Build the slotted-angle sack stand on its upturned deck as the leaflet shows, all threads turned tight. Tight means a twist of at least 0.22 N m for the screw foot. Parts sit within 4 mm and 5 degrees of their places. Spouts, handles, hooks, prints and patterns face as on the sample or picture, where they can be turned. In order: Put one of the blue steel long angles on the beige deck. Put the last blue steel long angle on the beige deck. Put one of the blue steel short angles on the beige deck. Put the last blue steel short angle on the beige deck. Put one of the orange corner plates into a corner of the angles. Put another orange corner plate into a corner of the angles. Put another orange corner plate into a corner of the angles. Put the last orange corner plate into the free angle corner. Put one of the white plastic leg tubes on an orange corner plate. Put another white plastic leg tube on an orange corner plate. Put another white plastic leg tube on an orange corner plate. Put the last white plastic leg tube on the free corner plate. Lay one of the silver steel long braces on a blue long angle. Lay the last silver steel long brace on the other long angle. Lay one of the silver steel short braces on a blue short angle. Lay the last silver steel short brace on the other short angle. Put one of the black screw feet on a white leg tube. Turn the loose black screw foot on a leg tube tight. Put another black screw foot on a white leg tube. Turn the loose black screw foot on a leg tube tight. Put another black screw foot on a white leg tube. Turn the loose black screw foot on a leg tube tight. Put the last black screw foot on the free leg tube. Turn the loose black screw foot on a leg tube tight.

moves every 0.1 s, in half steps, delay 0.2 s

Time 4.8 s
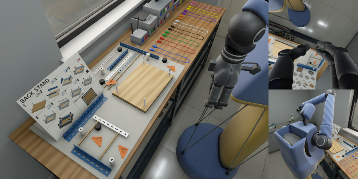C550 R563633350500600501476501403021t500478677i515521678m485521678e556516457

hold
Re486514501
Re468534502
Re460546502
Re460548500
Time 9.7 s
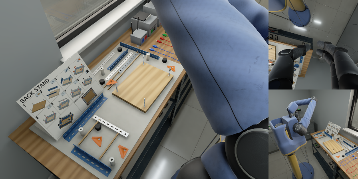C550 R519631265500600501466501406017t500481676i515520678m485520678e511534372

R452542573498480500500t500502500i500499500m500499500e528460568
R443550587498476500500t500495502e505492578
R436556594500476500500e489520584
R432560596500474502500i500502501m500502501e485528581
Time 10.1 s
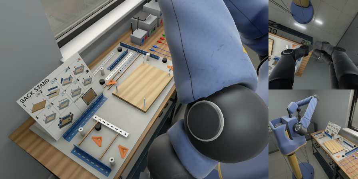C550 R510638278501600501478501402005t500487674i515514677m485514677e517525382

R434560596500474502500e487530579
R436558594500474502500e492528574
R436560594500474502500e494530570
R436560594502474502500e494530566
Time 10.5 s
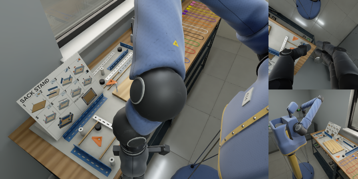C550 R495652300501600500497500400013t500481676i515517678m485517678e514530400

R434560592502474502500e494530562
R434560594502474502500e496530560
R434558594502474502500e499532556
R434560592500474502500e499532552
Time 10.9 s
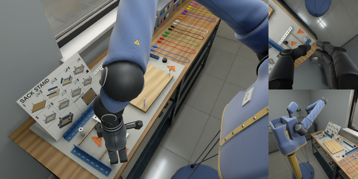C550 R480665321501600500518500402013t500481676i515517678m485517678e513536415

R434558592500474502500
R434558594502474502500e493544552
R434560594502474502500e491554550
R434560594502474502500e493548544
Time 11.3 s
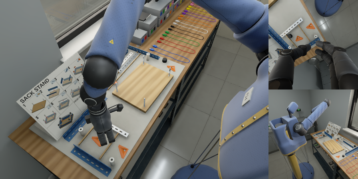C550 R465679342501600500537499407013t500481676i515517678m485517678e513543427

R434560594502474502500e494542534
R434558592502474502500e494536528
R434558592502474502500e493536522
R434558592500474502500e491538518
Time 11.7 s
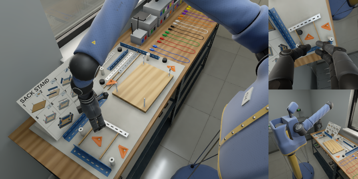C550 R450693363501600500555499416013t500481676i515517678m485517678e512553437

R434558592500474502500e491546521
R434556592502474502500e488570533
R434558592502474502500e488588539
R441556587502476502500e488584531
